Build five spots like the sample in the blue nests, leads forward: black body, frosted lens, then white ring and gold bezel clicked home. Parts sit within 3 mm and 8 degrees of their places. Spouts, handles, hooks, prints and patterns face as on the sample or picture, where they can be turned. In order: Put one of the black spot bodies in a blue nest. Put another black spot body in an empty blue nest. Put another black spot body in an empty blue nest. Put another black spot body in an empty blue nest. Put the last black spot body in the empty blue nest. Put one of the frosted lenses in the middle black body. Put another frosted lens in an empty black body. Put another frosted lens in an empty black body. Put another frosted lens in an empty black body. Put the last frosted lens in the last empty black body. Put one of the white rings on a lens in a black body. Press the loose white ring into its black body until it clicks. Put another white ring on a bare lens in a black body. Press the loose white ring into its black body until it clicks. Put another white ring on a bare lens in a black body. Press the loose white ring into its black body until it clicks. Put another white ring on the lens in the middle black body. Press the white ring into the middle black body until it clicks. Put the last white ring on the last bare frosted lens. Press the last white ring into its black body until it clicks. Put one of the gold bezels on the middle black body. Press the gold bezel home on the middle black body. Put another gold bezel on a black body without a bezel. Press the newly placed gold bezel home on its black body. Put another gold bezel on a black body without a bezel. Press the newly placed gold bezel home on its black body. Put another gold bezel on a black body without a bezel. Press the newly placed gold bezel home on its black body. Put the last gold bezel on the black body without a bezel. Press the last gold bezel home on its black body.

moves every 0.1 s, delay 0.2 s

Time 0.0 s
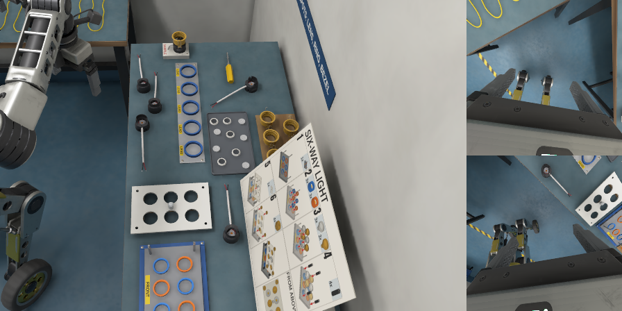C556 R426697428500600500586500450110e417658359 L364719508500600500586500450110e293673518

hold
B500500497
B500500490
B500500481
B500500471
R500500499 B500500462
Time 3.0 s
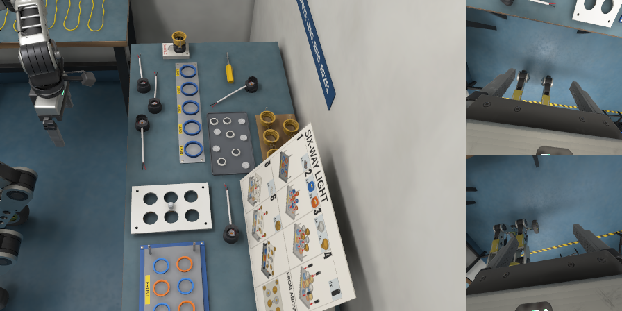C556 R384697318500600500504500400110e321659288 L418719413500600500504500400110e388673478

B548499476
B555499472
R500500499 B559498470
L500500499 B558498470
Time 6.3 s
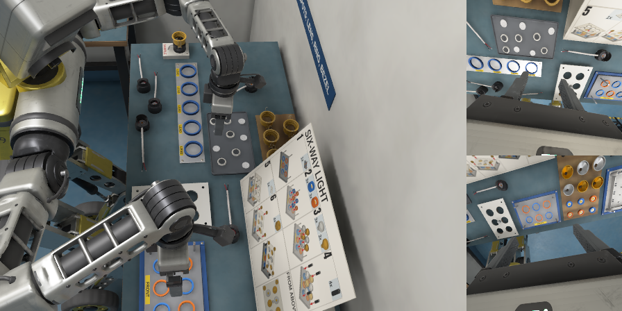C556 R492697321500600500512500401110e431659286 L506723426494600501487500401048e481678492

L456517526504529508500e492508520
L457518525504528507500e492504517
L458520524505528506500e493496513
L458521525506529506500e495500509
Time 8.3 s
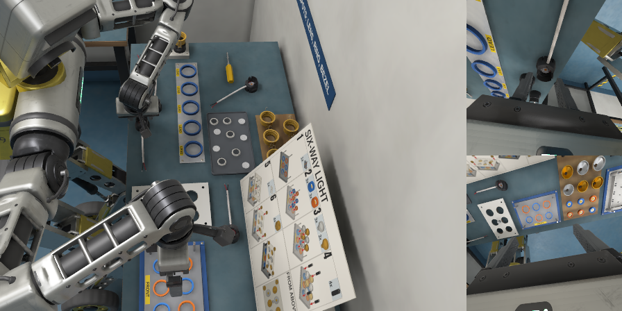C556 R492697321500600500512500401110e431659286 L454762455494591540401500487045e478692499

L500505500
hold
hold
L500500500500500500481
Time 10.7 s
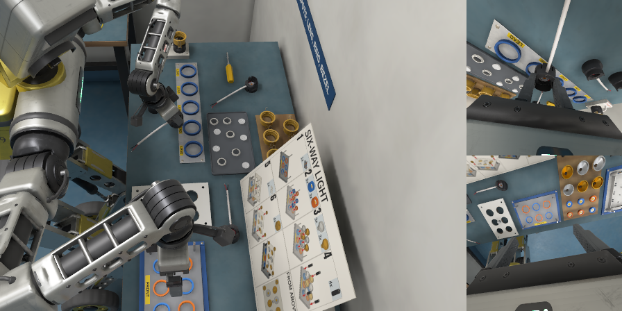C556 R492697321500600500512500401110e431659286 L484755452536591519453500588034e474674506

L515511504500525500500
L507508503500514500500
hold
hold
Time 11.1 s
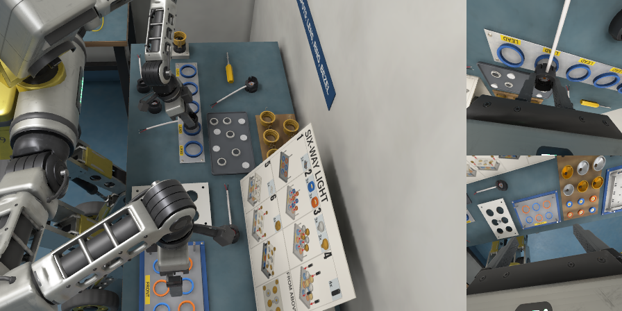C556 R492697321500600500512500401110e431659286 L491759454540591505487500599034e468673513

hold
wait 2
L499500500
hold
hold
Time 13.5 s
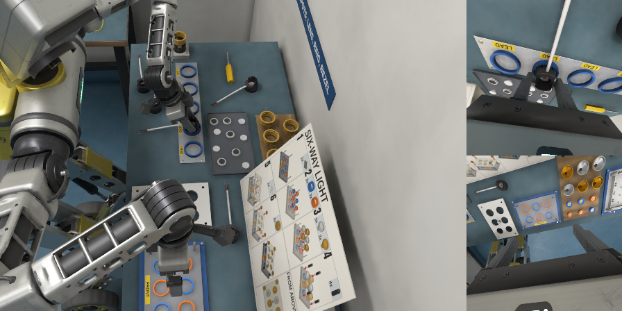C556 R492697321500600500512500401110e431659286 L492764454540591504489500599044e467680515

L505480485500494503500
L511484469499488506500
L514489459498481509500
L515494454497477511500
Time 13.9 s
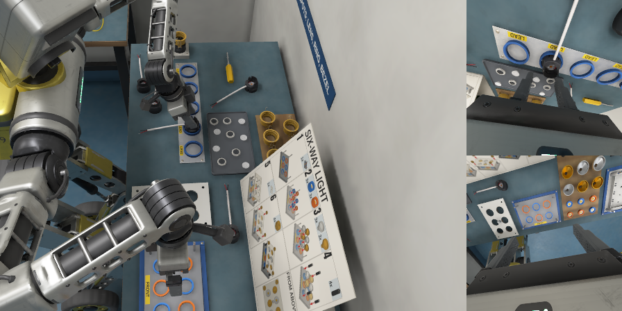C556 R492697321500600500512500401110e431659286 L494754448536593507480500598044e471674509

L515496452495475511500
L514498451494475511500e518509455
L514499452493475510500e514510457
L515499452492475509500e510512462
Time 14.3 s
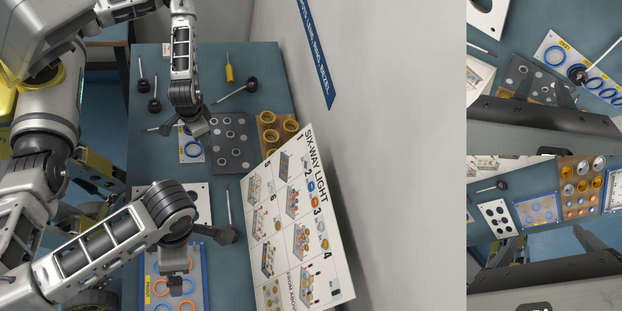C556 R492697321500600500512500401110e431659286 L500752430519598511450500586044e480676494

L516500453491475509500e507515465
L516501453490475508500e505516465
L516501453490475506500e503515466
L517502453489475505500e501515467
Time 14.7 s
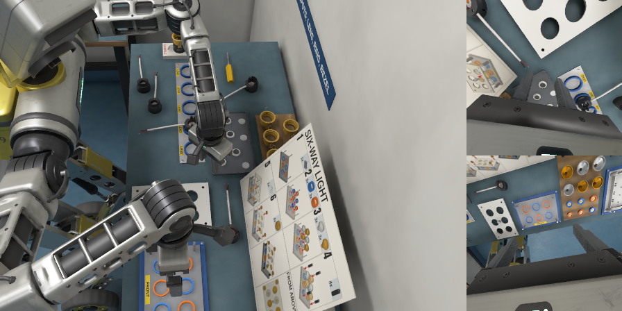C556 R492697321500600500512500401110e431659286 L507752408501600502421499561044e485681476

L517503453488475504500e499514469
L517505453488475503500
L516506453487475502500
L516508455488476501500
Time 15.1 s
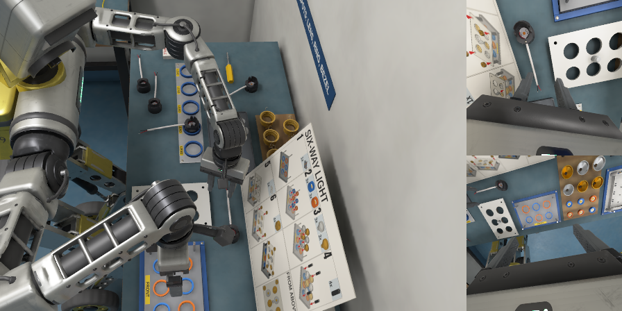C556 R492697321500600500512500401110e431658286 L516753385495598483403499522044e486689458

L514510463490480500500
L511512473492485499500
L507508486495491498500
hold
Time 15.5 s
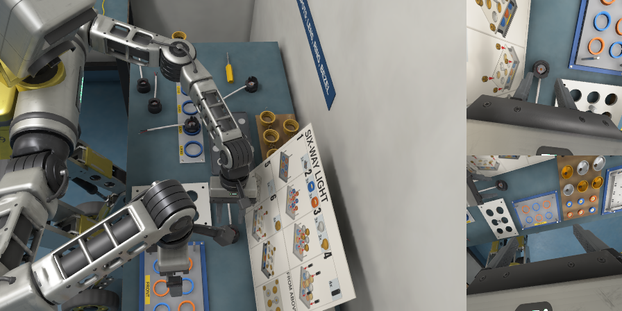C556 R492697321500600500512500401110e431658286 L521757368501594467400499492044e483696447

hold
hold
L501508500
L501516500
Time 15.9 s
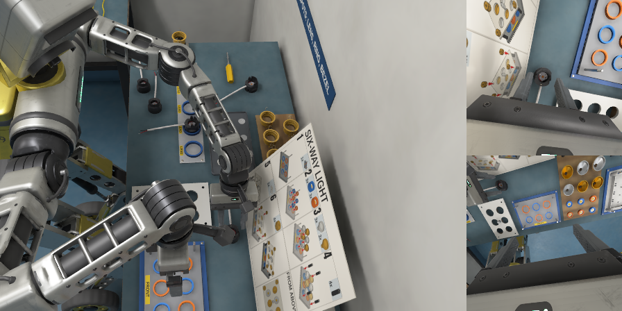C556 R492697321500600500512500401110e431658286 L522758367504594466401500489044e483696447

L500518500
L500515500
L500510500e500502496
L500505500
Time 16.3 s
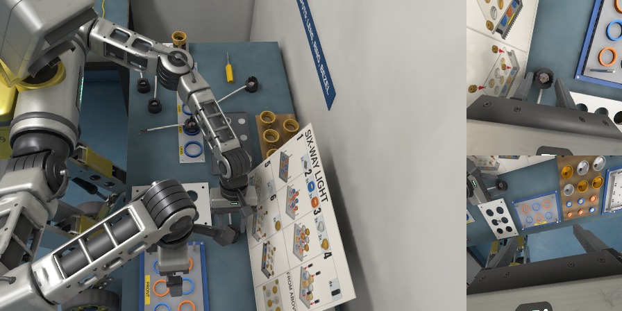C556 R492697321500600500512500401110e431658286 L522765367504594466401500489044e482700446

hold
L500500501
L500500501500500500482
hold
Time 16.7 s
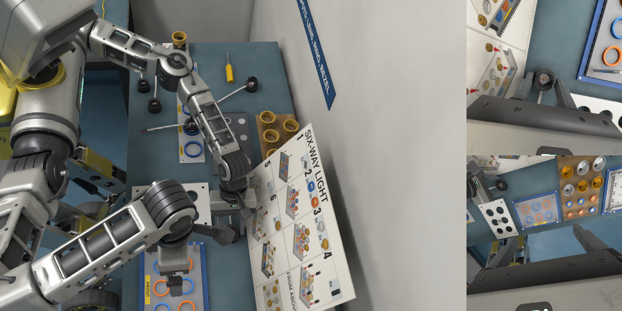C556 R492697321500600500512500401110e431659286 L522766367504594466401500489044e482700445

hold
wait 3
L500495499
L500487500500499500500
L498473505500494500500
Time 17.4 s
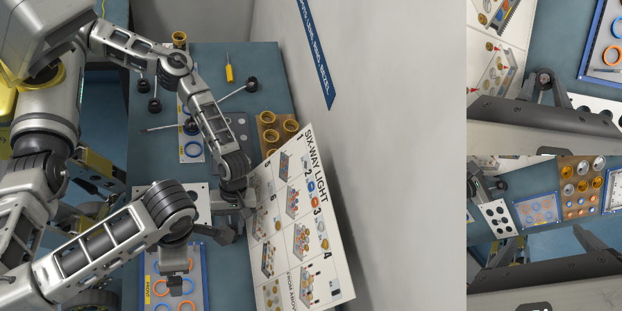C556 R492697321500600500512500401110e431659286 L522766367504594466401500489034e482699446

L496462513500487500500
L491461525500479500500
Re500500500 L485468536500473501500e508465544
L482478543500471501500
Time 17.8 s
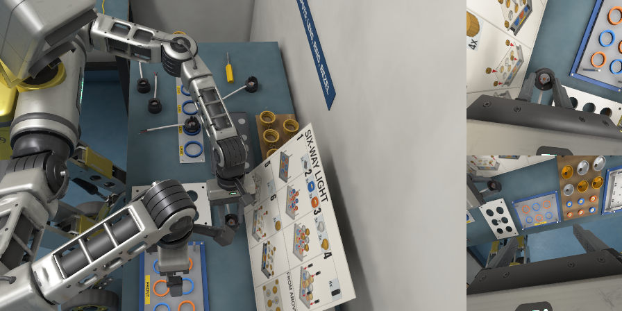C556 R492697321500600500512500401110e431659286 L520751373511594467404501470034e486690457

L481486547500471501500
L480493550500471501500
L480499551501471501500
L480504550501471501500e492486535
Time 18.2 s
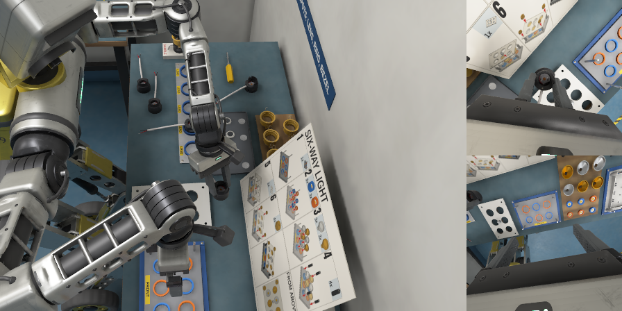C556 R492697321500600500512500401110e431659286 L511744393524594474426500432034e485678477

L480507550500471500500
L481511550500471500500
L481515549500471501500
L482521546501471501500
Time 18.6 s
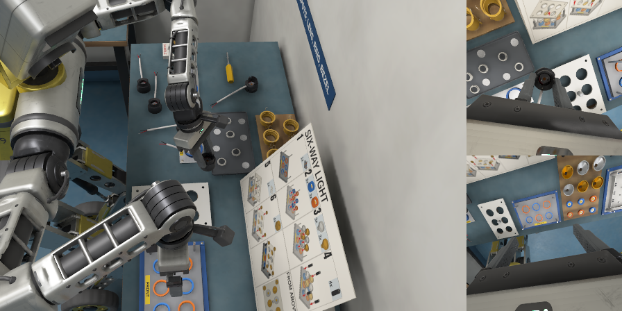C556 R492697321500600500512500401110e431659287 L502746415533594486462500408034e481674491

L483525542501471500500
L487527531500476500500e497516510
L492526519500482501500e500515503
L497516509500490501500
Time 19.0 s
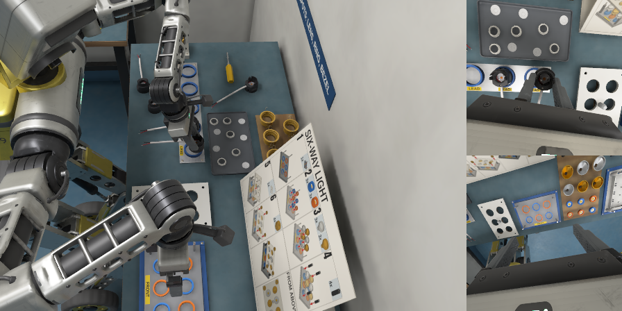C556 R492697321500600500512500401110e431659286 L494757432535594501502500400034e478680500

L499506503
hold
hold
hold
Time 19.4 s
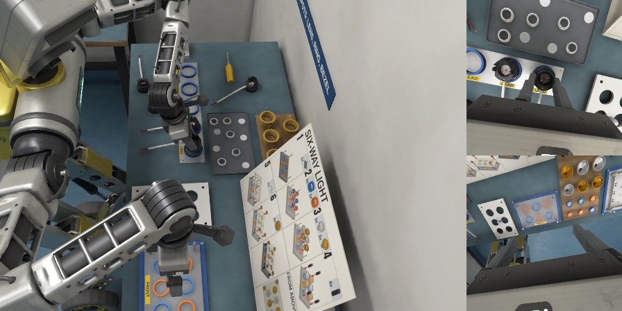C556 R492697321500600500512500401110e431659286 L493761435534594504511500401034e478683500

L500500499
L499502499
L499505499
L499507499
L500508500
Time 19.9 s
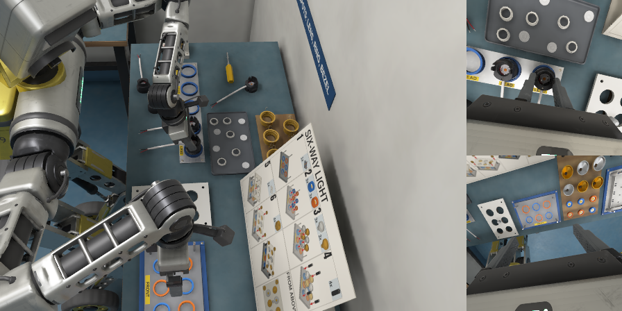C556 R492697321500600500512500401110e431659286 L493762434534594504511500401034e478684500

L500507500
L500505500
L500502500500500500510
hold
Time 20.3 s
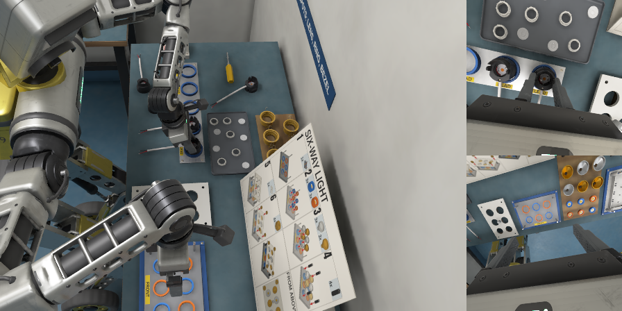C556 R492697321500600500512500401110e431659286 L493765434534594504511500401034e479686499

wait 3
L500500500
hold
hold
L500495500
L500490500
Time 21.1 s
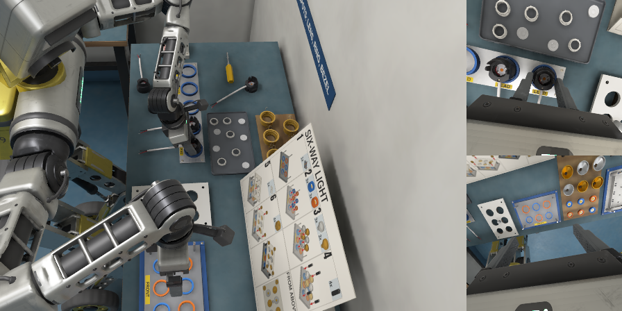C556 R492697321500600500512500401110e431659286 L493765434534594504511500401044e479686499

L500483500
L501478502500502500500
L505478514500510500500e487481521
L507481527500520500500e474479540
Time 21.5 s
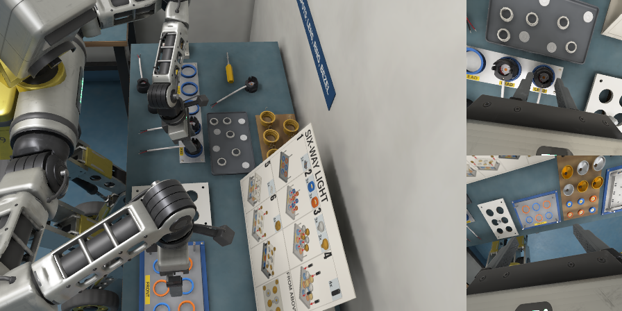C556 R492697321500600500512500401110e431659286 L493758434534594503510500400044e478682501

L498487538500530500500e459484554
L487493542501537500500e448490557
L479498539501539500500e442495553
L475500535500538500500
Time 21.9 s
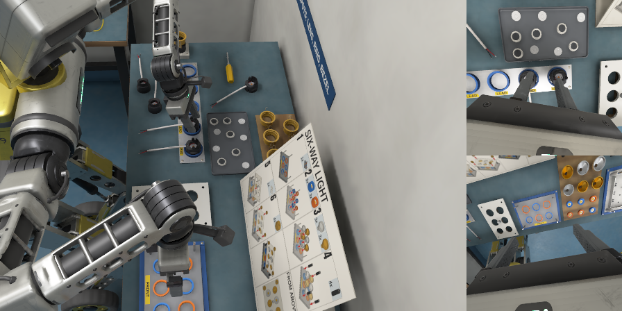C556 R492697321500600500512500401110e431659286 L492752450532594489468500405044e460675522

L473502531500536500500
L472503528501534500500
L470505525501534500500
L467507523500536500500e448525514
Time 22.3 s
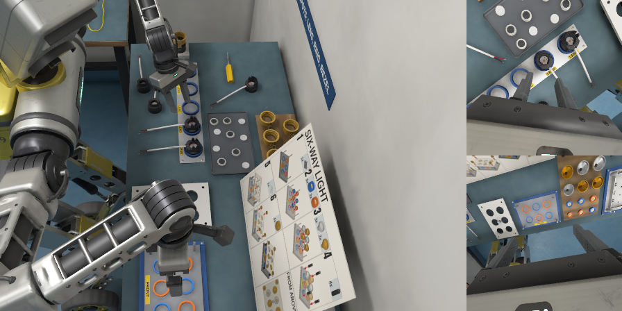C556 R492697321500600500512500401110e431659286 L481752462524594475428500431044e440676535

L465508522500537500500e451524509
L468510518501532500500e465514504
L475511511501525500500
L485508505501515500500
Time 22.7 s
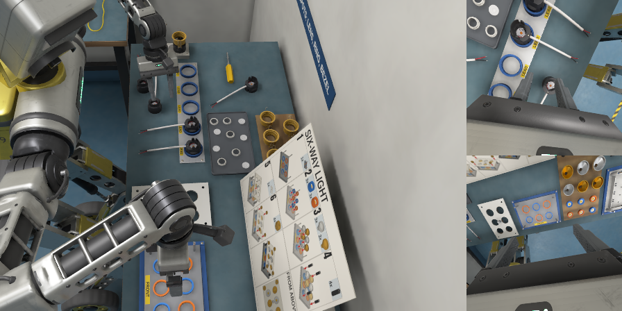C556 R492697321500600500512500401110e431659286 L465756472507594466402500482044e413686541

hold
hold
hold
hold
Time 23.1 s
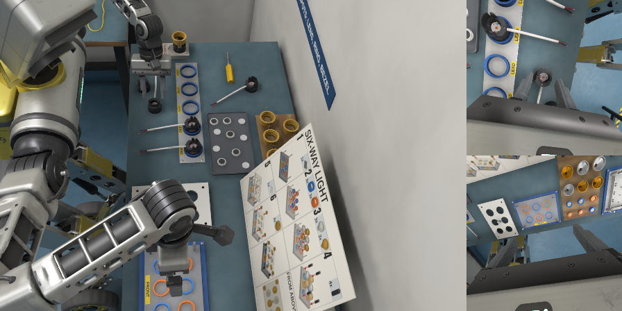C556 R492697321500600500512500401110e431659286 L461758473502594466400500495044e411687541

L500508500
L499516500500501500500
L499518500
L500515500
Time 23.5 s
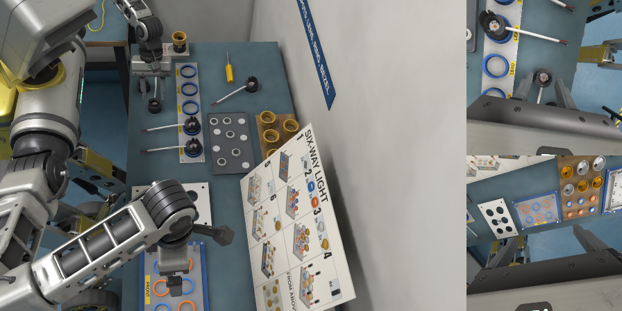C556 R492697321500600500512500401110e431659286 L461760473502594466400500495044e411687541

L500509500
L500505501
hold
hold
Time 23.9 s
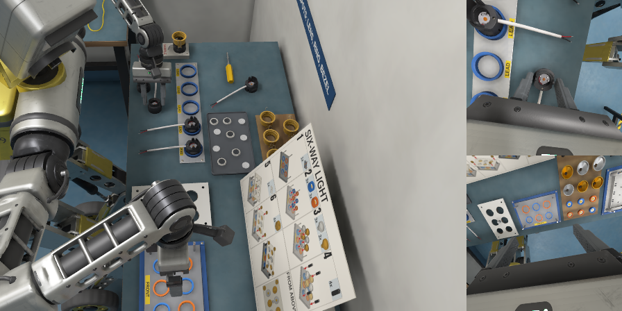C556 R492697321500600500512500401110e431659286 L461766473502594466400500496044e414687541

L500500500500500500482
hold
hold
hold
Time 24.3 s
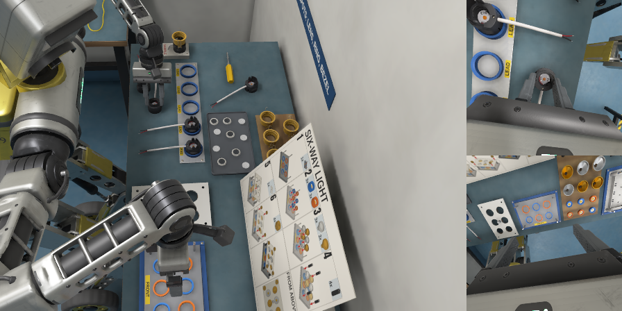C556 R492697321500600500512500401110e431659286 L461766473502594466400500496034e414687541

hold
L500500500500500500490
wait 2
L500494500
L501487500500498500500
L508481505500490500500
L515477511500480500500
L522477514500470500500
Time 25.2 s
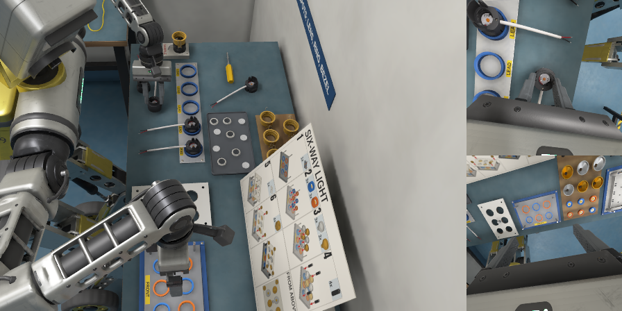C556 R492697321500600500512500401110e431659286 L462762473503594466400500492034e411687541

L528479514500462500500
L533483513500459500500
L535486511500458500500
L536492504500458500500
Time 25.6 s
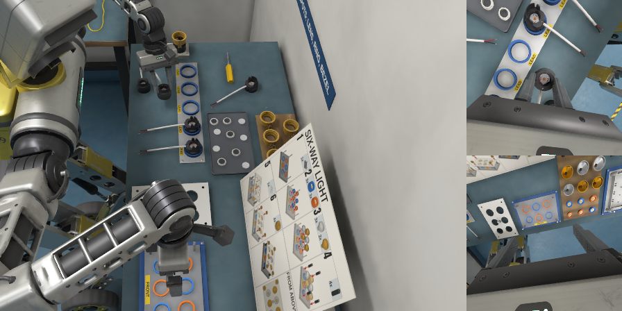C556 R492697321500600500512500401110e431659286 L472753480519594472416500446034e408687541

L535498496500459500500
L525509488500460500500
Re501500500 L513519482500462499500e548510489
L504523483499467499500e539519488
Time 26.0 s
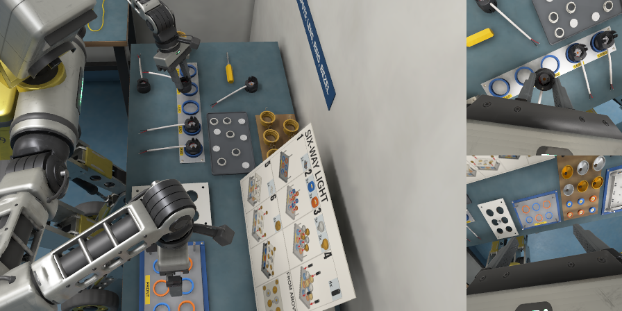C556 R492697321500600500512500401110e431659286 L487751481532594488463501407034e426684539

L499523487499473500500
L498515494499483500500
L498506498499493500500
L499501500500498500500
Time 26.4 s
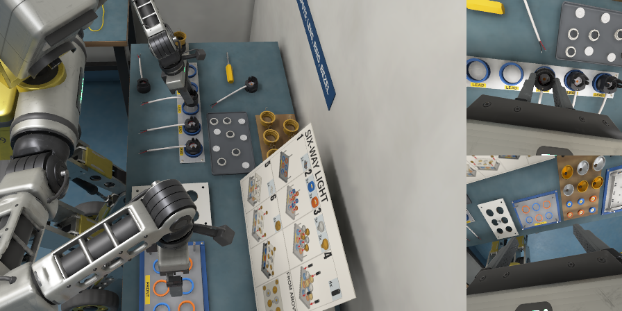C556 R492697321500600500512500401110e431659286 L489760474534594503507500400034e440690535

hold
hold
L500503500
L499508500
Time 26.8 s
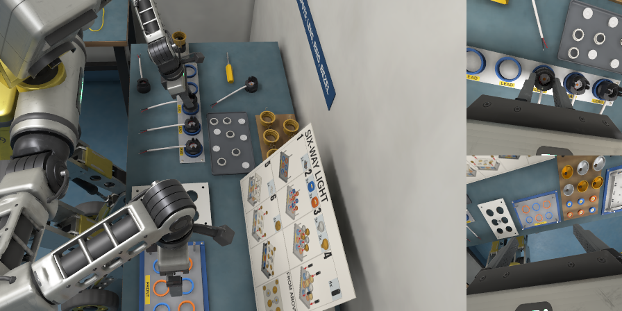C556 R492697321500600500512500401110e431659286 L489761474534594504511500401034e440691535

L499510500
L500508500
L500506500
L500503500500500500510
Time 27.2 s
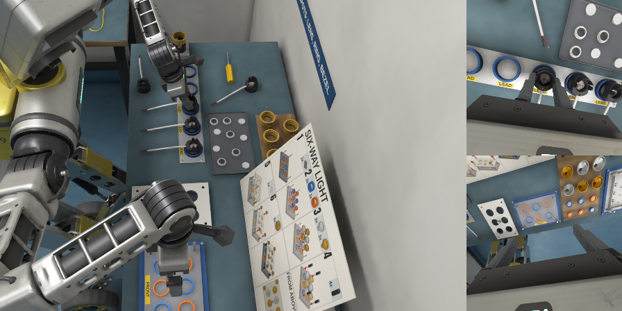C556 R492697321500600500512500401110e431659286 L489764474534594504511500401034e441692534

hold
hold
hold
L500495500
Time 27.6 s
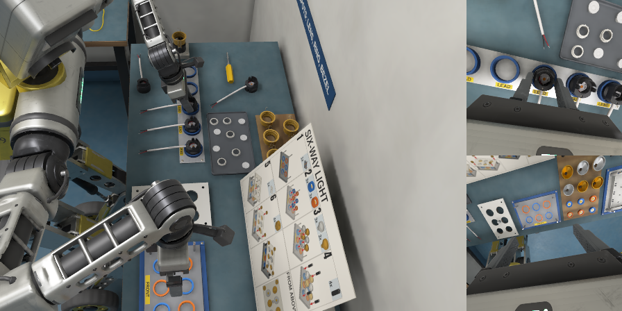C556 R492697321500600500512500401110e431659286 L489765474534594504511500401044e441693534

L500489500
L500482500
L499478503500502500500
L498479517500511500500
